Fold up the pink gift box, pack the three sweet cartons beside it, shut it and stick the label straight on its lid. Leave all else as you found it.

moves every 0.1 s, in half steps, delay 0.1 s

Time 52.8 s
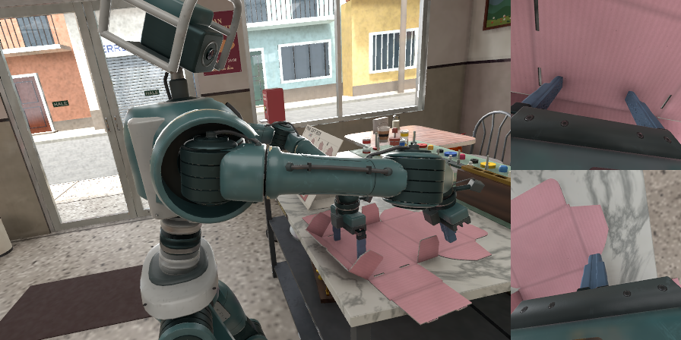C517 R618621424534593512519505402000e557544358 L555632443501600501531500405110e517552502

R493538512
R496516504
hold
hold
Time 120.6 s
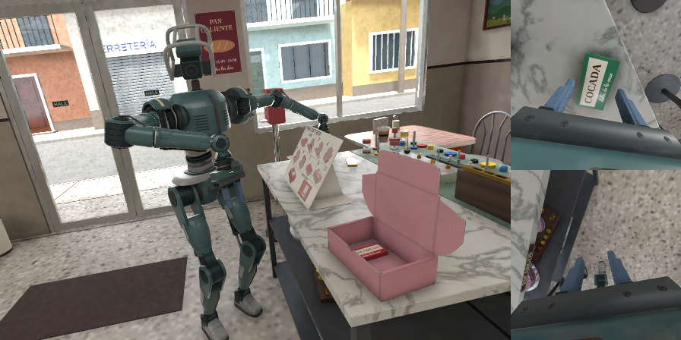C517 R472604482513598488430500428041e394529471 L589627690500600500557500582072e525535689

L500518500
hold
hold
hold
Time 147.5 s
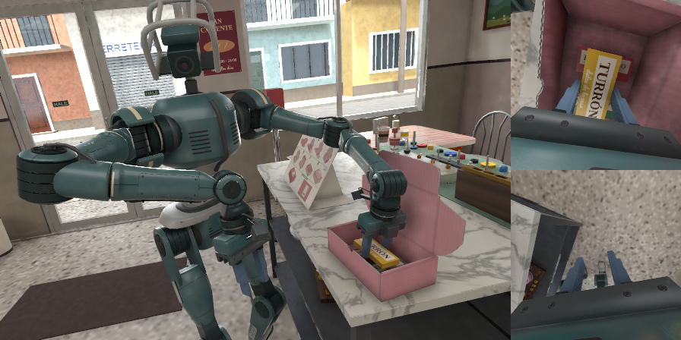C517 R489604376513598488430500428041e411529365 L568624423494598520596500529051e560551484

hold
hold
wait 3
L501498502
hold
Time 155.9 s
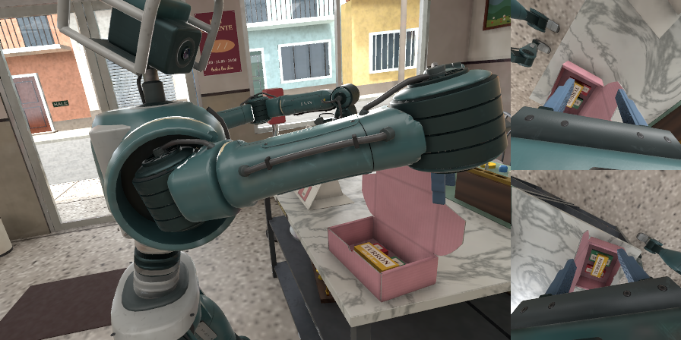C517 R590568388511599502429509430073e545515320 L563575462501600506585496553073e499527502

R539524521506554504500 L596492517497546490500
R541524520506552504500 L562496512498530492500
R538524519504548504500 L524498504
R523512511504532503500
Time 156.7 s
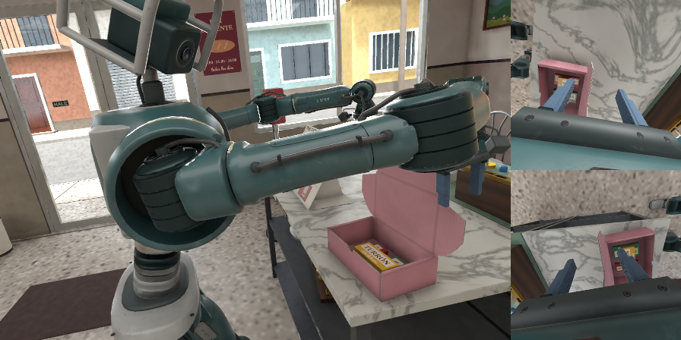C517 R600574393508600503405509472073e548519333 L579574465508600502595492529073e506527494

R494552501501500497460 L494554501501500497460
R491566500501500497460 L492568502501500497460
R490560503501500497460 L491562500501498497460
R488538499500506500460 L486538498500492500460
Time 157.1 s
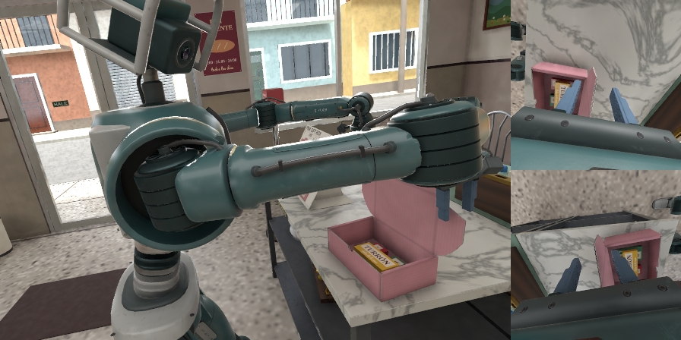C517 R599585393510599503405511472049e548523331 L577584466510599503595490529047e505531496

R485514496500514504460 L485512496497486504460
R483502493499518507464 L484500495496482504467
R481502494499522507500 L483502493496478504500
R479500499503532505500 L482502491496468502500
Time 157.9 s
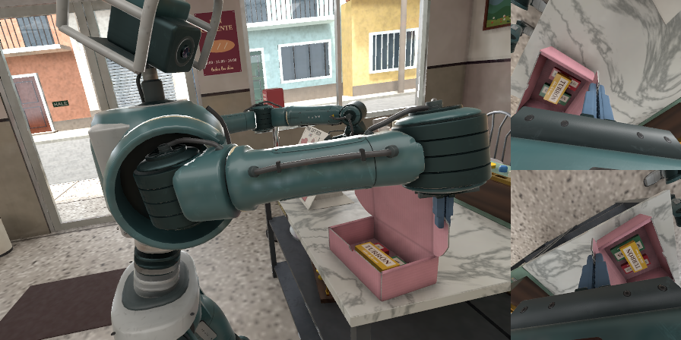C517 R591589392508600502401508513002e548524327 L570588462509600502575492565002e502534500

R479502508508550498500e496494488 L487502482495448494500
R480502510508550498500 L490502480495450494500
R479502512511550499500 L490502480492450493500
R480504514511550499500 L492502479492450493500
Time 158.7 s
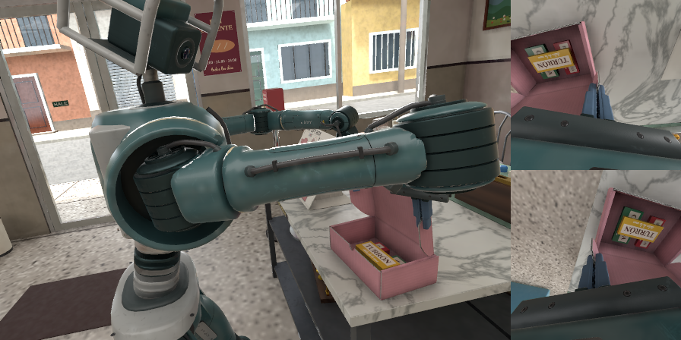C517 R584590396517598505437507577002e547522324 L565590455516599504510494599002e500537502

R480508514514548497500 L493504477491452487500e496504504
R478510513516546492500 L491508478491454482500e496506504
R474514511519544488500 L487512478495456476500
R469524504521536479500 L481520480497464468500
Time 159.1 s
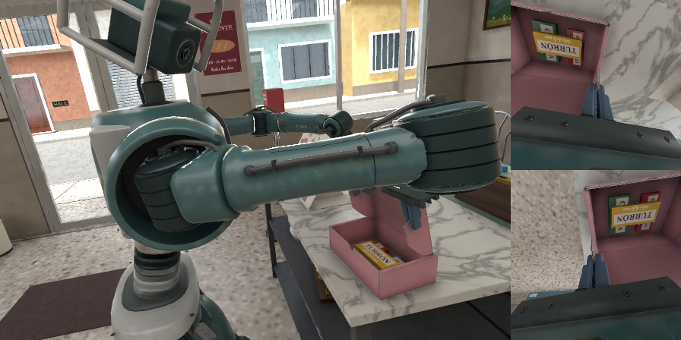C517 R580591399526596507467502594002e547522323 L564591451524597507475499597002e500538502

R466532499519526471500 L476526483503476461500
R465540493518514464500 L471532487506484454500
R466544490516506461500 L470536488510492453500
R467548487515504459500 L473538491515496453500
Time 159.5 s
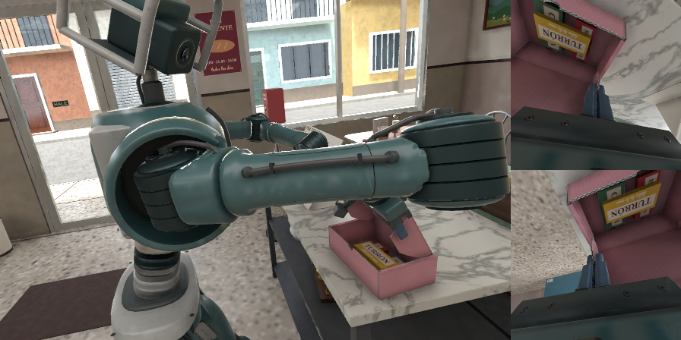C517 R573597399553584515481494598002e546525319 L558597447550585515461507592002e496543505

R472546489513502462500 L476534492514498455500
R483532493507500479500 L485520496508498471500
hold
hold
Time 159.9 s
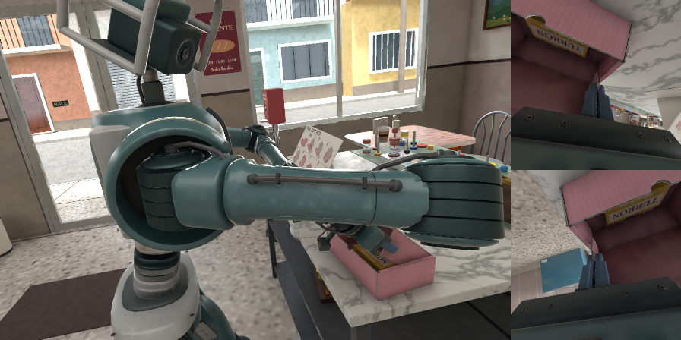C517 R568602398572566522480490597002e546535318 L553603446570568521462510592002e494552505

L503498501
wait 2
R498508496500500504540
R498508496500500504540
R496502493500500504540e498494492
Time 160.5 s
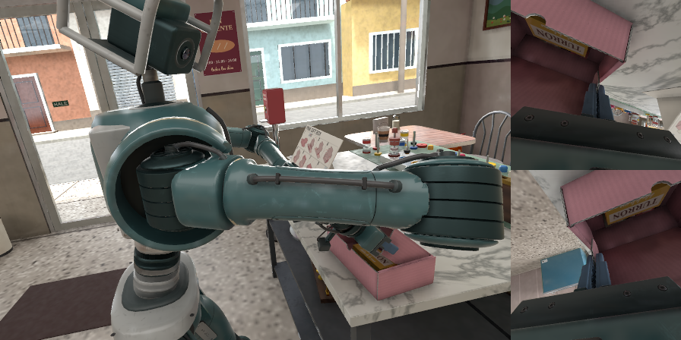C517 R568603398571567521480490598004e546536318 L553603446570569521462510592002e494552505

R492490488499500503540e497486490
R472468474498500501540e494476474
R456450457497498504540e485468456 Le500502500
R474466426494496523540e461458412
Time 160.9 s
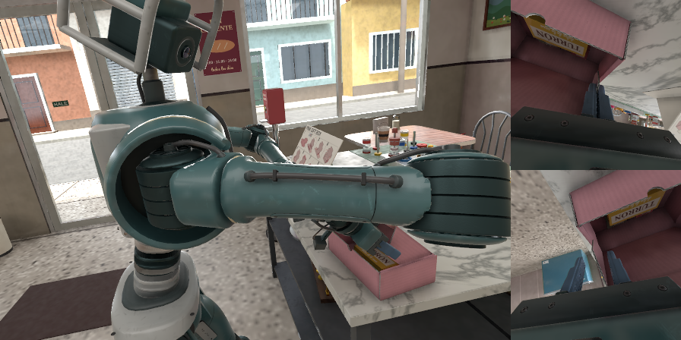C517 R564599394570568521480490597044e546533316 L554603446569569521462510592002e494552505

R504490404490492543540e438452383
R516492414482480545540e439448403
R513482440477464536540
R509472469472454525535
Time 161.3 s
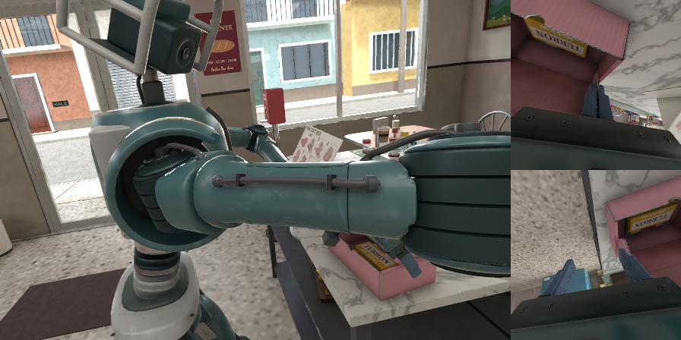C517 R564595376547586519472495596080e535524296 L554603445569569521462510592002e494552505

R505470484470448517500
R500472496472444511500
R499472503474444511500
R498474510478442509500e510472524
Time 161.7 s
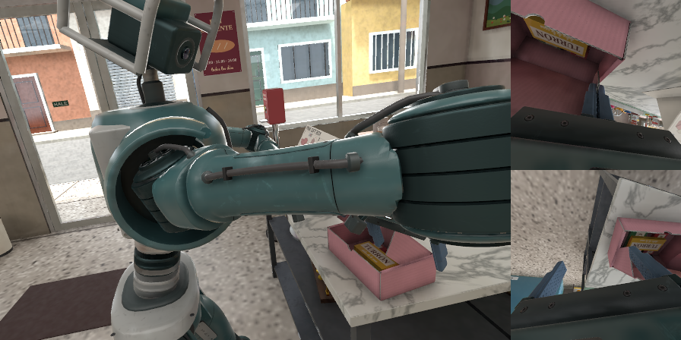C517 R565589373530594514438507578110e532516293 L554603446569569521462510592002e494552505

R496478515481440507500
R493482521485440505500
R491484527487440506500
R487488533490438507500
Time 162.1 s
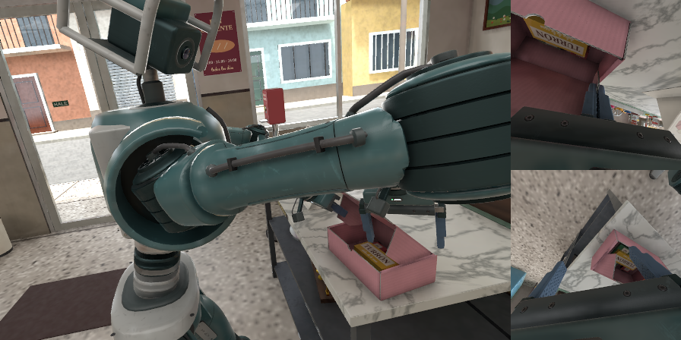C517 R564585376518598511411512544110e534512298 L554603446569569521462510592002e494552505

R487490538493438508500
R485492547497438508500e520494541
R482494558497440508500
R476500579502448508500
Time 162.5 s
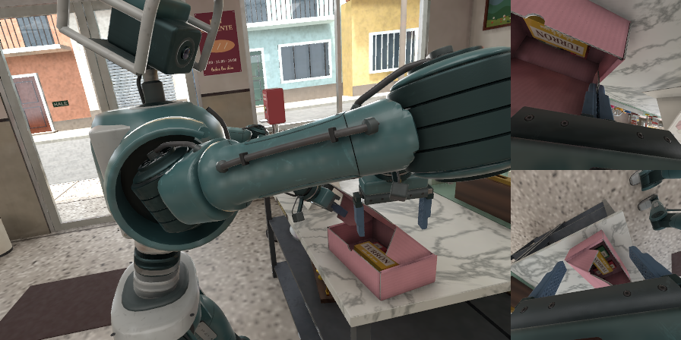C517 R561583385506599513400506500110e538511305 L554603446569569521462510592002e494552505

R470508597504460509500
R469516605505474506500
R473522603504482504500
R483534588504490503500
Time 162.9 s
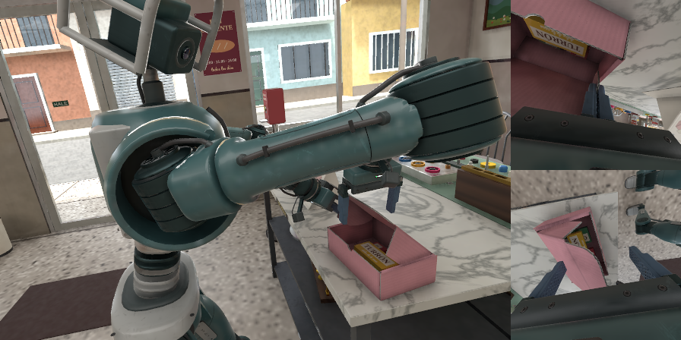C517 R555585406497599515403501474110e545513322 L554603446569569521462510592002e494552505

R493538568e512518565
R498528537503500501500e505510538
R500510513
hold
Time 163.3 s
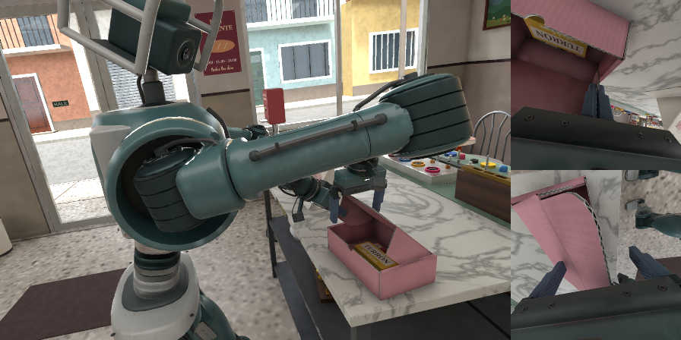C517 R553591418495599516404500471110e548516336 L554603446569569521462510592002e494552505

hold
hold
L500498500501500497540
L500496500501500497540
L499498498499500498540
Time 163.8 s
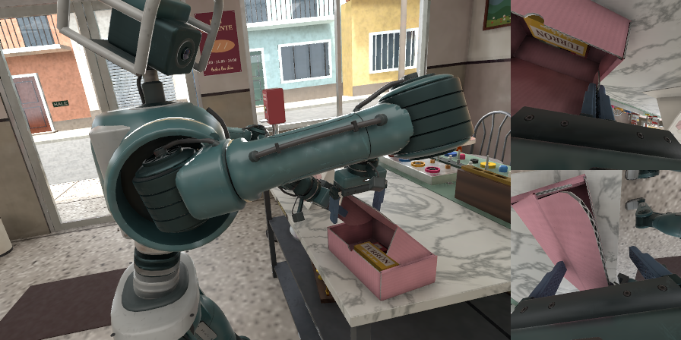C517 R553591418495598517404500471110e548516336 L554603446569569521462510592008e494552505

L499500498499500498540
L500502500500500500540
L498502501500500500540
L500500500500500500540
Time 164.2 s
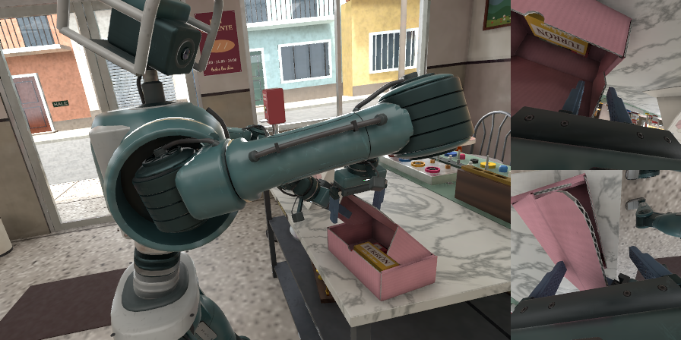C517 R553591418495598517404500471110e548516336 L554603446570568521462510592044e494552505

L500500500500500500540
L500500500500500500540
L500500500500500500539
hold
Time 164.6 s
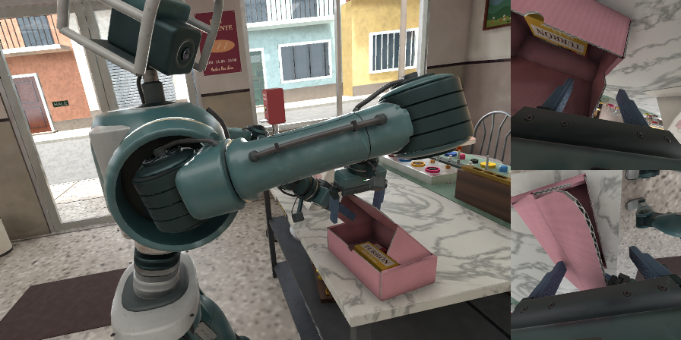C517 R553591418495598517404500471110e548516336 L554603446570568521462510592080e494552505

hold
hold
hold
hold
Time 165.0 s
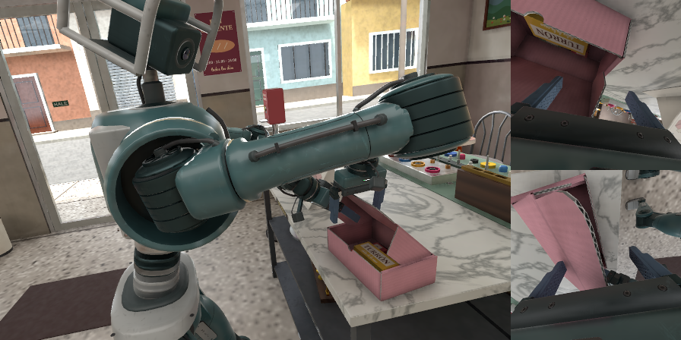C517 R553591418495598517404500471110e548516336 L553603446570568521462510592110e494552505

L495496503
L487488504e495488509
L462468505e490480516
L441452511499500503500e479474526
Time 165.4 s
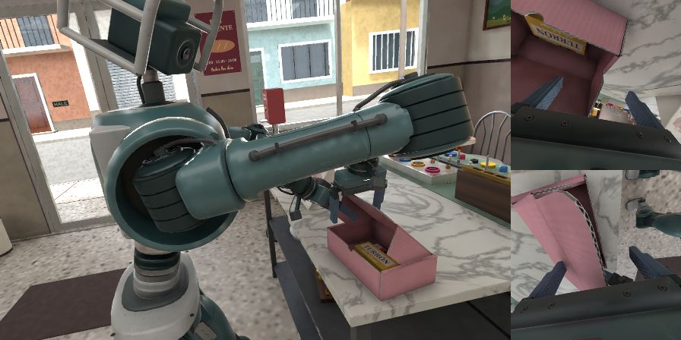C517 R553591418495598517404500471110e548516336 L551601446570568521462510592110e493551505

L440468550492502524500e440460559
L458494590485506543500e400446583
L499510601483510546500
L542514589486512538500
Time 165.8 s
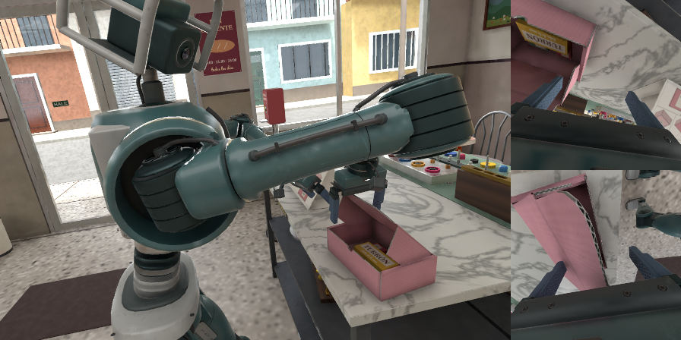C517 R553591418495598517404500471110e548516336 L541596459555582514463509592110e481543516

L580514567491512527500
R499502498 L603514550494512519500
R490510498495500503500 L613512529492512515500
R480520496489502505500 L617510511488510512500
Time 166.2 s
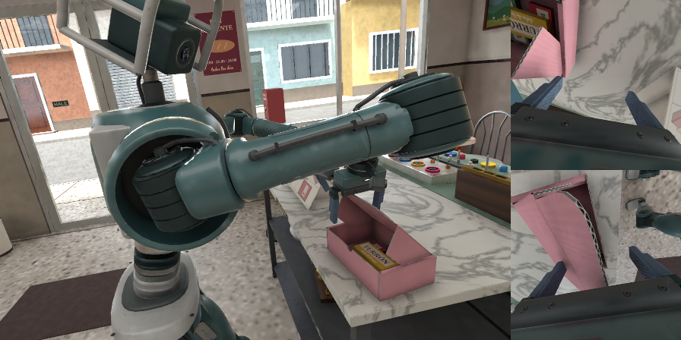C517 R553591418495598517404500471110e548516335 L559599472540592504469510595110e478539519

R478526495484500512500 L618510486482508513500
R479526495478498518500 L614512464478506515500
R481528494476498519500 L588520430478506518500
R484528495478498518500 L560530401478506520500
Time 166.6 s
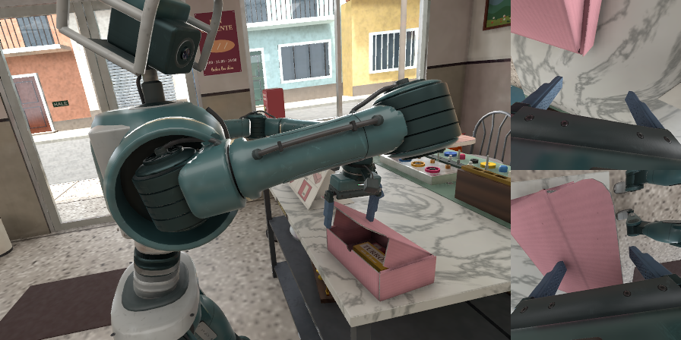C517 R548596417487599503405488472110e548518341 L583601469530595489473520594110e495542506

R489518496486498512500 L536538384481508520500
L522542387482508518500
L510550412487506513500
L502558445493504508500
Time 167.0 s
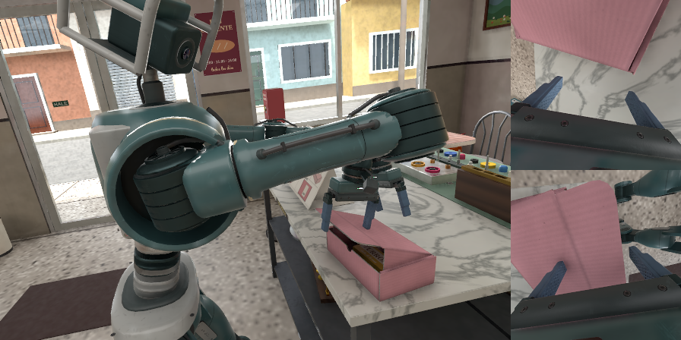C517 R547599416481598495406480472110e548521347 L590609446516595474474530592110e510547485

L498564474497502504500
L496560491
L497536499
L498514501
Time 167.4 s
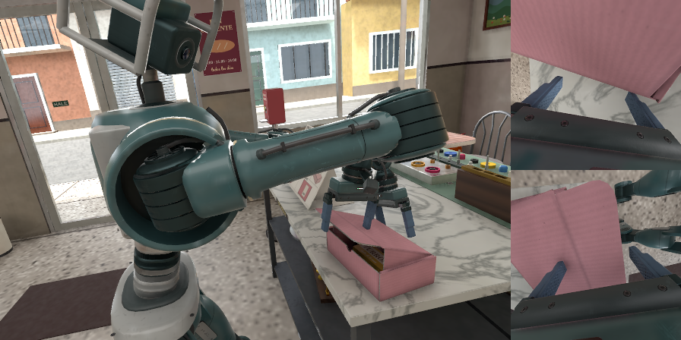C517 R547599416481598495406480472110e548521347 L590621441512595471474531592110e512553476

hold
L500500500
R500502500498500501500
hold
L501498502
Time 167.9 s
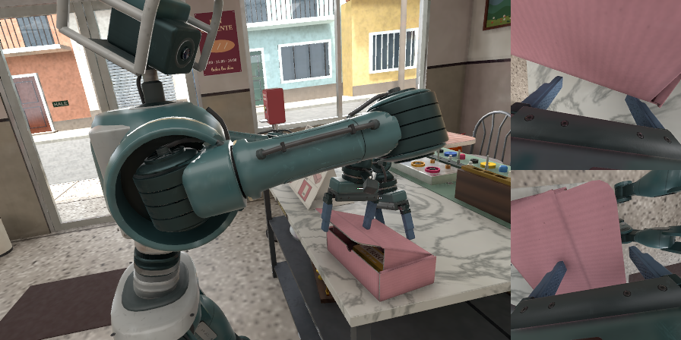C517 R547599416481598494406480472110e548521347 L590622441513595472474531592110e512554476

hold
hold
hold
R508500503499500503500 L492500497
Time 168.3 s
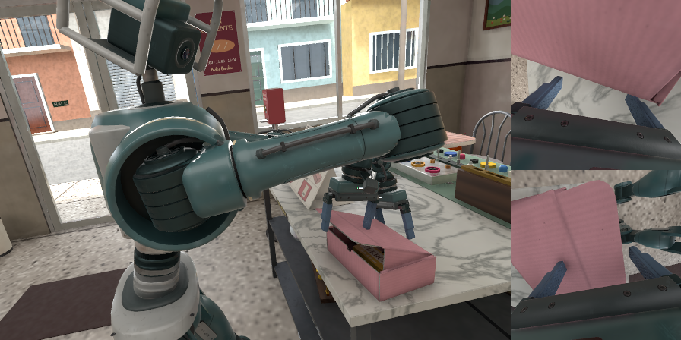C517 R546599416481598494406480472110e548521348 L590622441513595472474531592110e512554476

R518500505500498504500 L485500496
R523504506501498502500 L482500495
R523510506503500496500 L481500494499498503500
R516514505504500485500 L487500495
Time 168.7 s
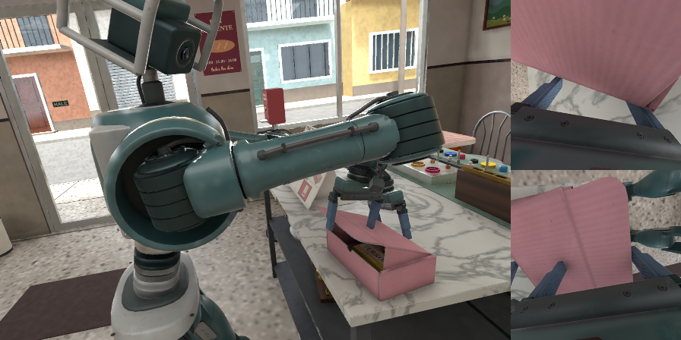C517 R550599417479598494407479472110e548522349 L587621440513595472474531592110e510554479

R510518502507502474500
R512520501508502467500
R514520502510502466500
R520518504510502466500
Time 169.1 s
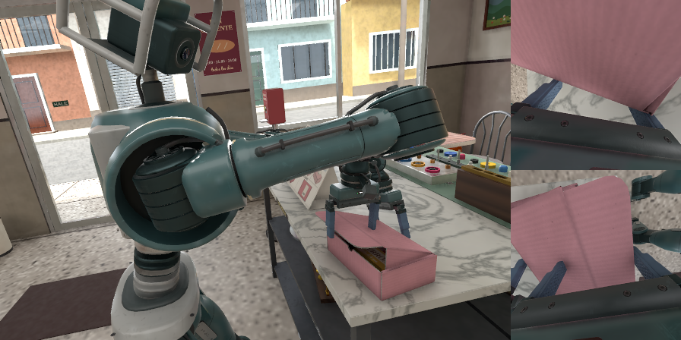C517 R550603417496600498405496470110e548520347 L586621441513595472473531591110e510554480

R528516506510504466500
R538514510509504469500
R552512515507502474500
R561514515505502487500
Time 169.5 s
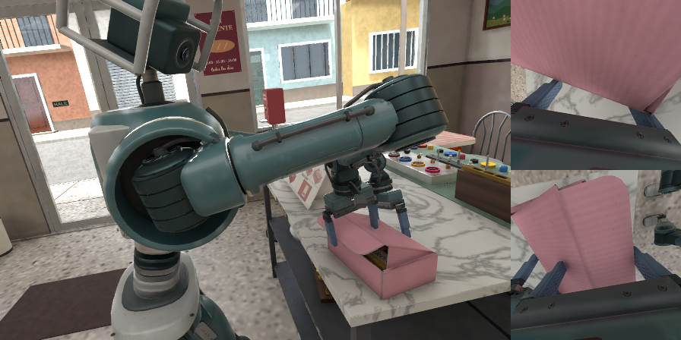C517 R553605418517598505406517470110e548517347 L587621442514595472471530591110e510554480

R563520516502504499500 L486502480
R555530511
R532526506e502520513
R492494497501502502500
